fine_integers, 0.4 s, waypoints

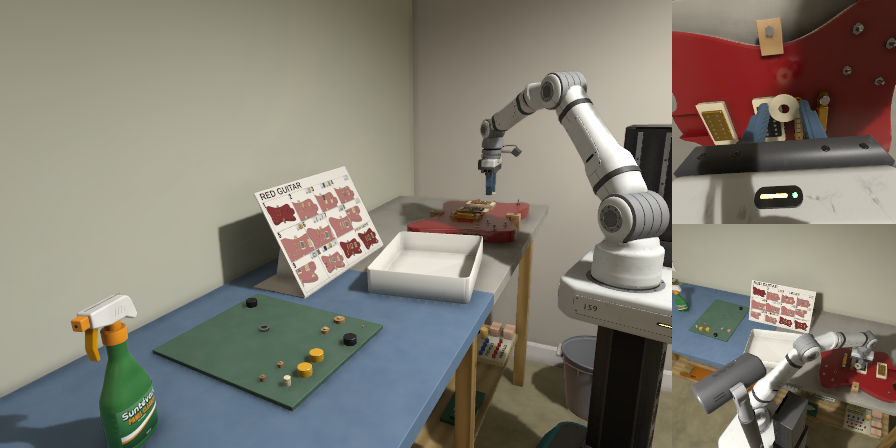R -300 -515 142, 0 0 -100, 98 20 0, 39. Base. Camera 1292 215 501, -70 -67 -26, -68 73 -5
-29962,-51529,14187,19884,24321,-74,3911,0,0,0

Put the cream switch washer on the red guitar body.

-29978,-51538,14162,19880,24317,-66,3637,-7756,-91,-461
